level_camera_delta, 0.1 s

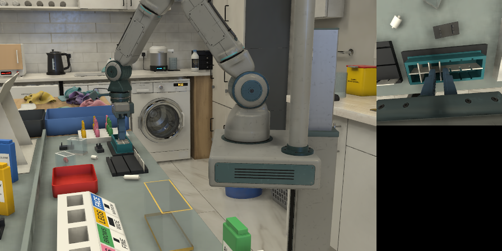R -234 325 1338, 0 100 0, -30 0 95, 13. Base. Camera 381, 0 21 98, 100 1 0

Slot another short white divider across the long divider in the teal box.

R503484495500509500500 B500500500
